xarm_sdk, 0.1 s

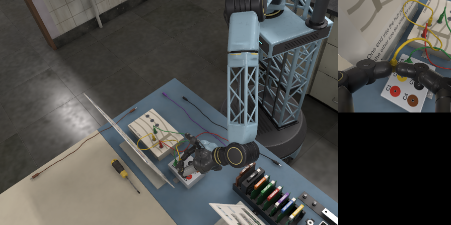R 697 497 148, 60 -54 -59, -72 -69 -9, 4, tips 0 -16 159, 30 105 172, 0 11 161, -30 107 171. Base. Camera 817 1086 1157, -12 -63 -77, -93 34 -13
arm.set_servo_cartesian([697.2, 497.1, 148.3, -171.4, -53.3, -52.8])
arm.set_gripper_position(20)
arm.move_thumb(0.0, -15.7, 159.0)
arm.move_index(30.3, 105.3, 172.1)
arm.move_middle(0.0, 11.2, 160.7)
arm.move_ring(-30.3, 107.3, 170.8)
base.move(0.0, 0.0, 0.0)

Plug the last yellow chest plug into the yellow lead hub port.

arm.set_servo_cartesian([697.8, 478.3, 112.3, -176.8, -56.0, -48.4])
arm.set_gripper_position(0)
arm.move_thumb(0.0, -1.8, 149.8)
arm.move_index(30.3, 107.5, 170.6)
arm.move_middle(0.0, -9.8, 146.7)
arm.move_ring(-30.3, 107.2, 170.9)
